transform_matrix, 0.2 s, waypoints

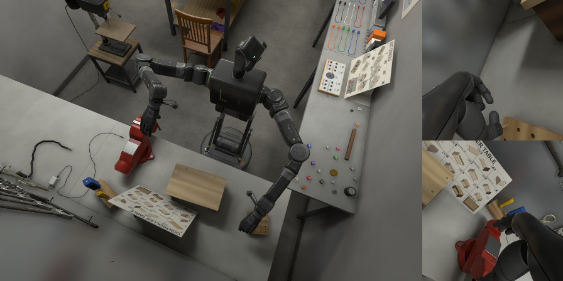R 402 -328 332, 0 -17 -98, 100 0 0, 96, tips 15 -12 123, 21 105 124, 4 106 125, -13 107 121, -28 104 102. L 664 342 92, 19 19 -96, -85 52 -7, 5, tips 17 -32 106, 18 -61 108, 6 -43 74, -10 -40 66, -21 -39 59. Base. Camera 782 187 1380, -37 -17 -91, -40 92 -1
right matrix: -0.001 1.000 0.000 0.402 0.985 0.001 -0.173 -0.328 -0.173 0.000 -0.985 0.332; gripper: 0.096; thumb: 0.015 -0.012 0.123; index: 0.021 0.105 0.124; middle: 0.004 0.106 0.125; ring: -0.013 0.107 0.121; little: -0.028 0.104 0.102
left matrix: -0.487 -0.853 0.188 0.664 -0.835 0.517 0.186 0.342 -0.256 -0.067 -0.964 0.092; gripper: 0.005; thumb: 0.017 -0.032 0.106; index: 0.018 -0.061 0.108; middle: 0.006 -0.043 0.074; ring: -0.010 -0.040 0.066; little: -0.021 -0.039 0.059
base: 0.000 0.000 0.000

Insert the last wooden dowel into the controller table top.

right matrix: -0.001 1.000 0.000 0.402 0.985 0.001 -0.172 -0.328 -0.172 0.000 -0.985 0.332; thumb: 0.016 -0.012 0.123; index: 0.021 0.106 0.124; ring: -0.013 0.107 0.122; little: -0.028 0.105 0.102
left matrix: -0.423 -0.886 0.190 0.674 -0.868 0.456 0.197 0.371 -0.261 -0.082 -0.962 0.066; middle: 0.006 -0.044 0.074
